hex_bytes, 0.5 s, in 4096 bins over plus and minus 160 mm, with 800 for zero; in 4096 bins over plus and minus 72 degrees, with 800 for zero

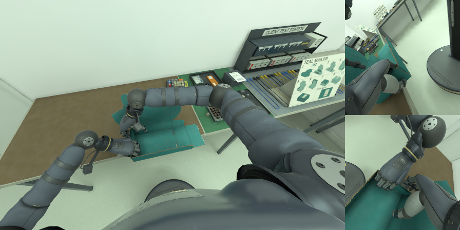R -178 515 264, 22 97 5, -95 23 -23, 72, tips 15 3 125, 21 90 126, 4 91 125, -13 91 122, -28 92 108. L -206 595 176, 5 100 1, -99 5 -9, 4, tips 15 -47 122, 20 -67 125, 3 -65 124, -12 -65 120, -27 -84 110. Base. Head -15 54. Camera 1426, 0 81 59, 100 0 0

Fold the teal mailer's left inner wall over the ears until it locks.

8127FD8B08018188683EC8008008008008008008008008008008008008008008007FE802812800800800FFF7F97F27F8800800800800800800800800800800800800800800800800800
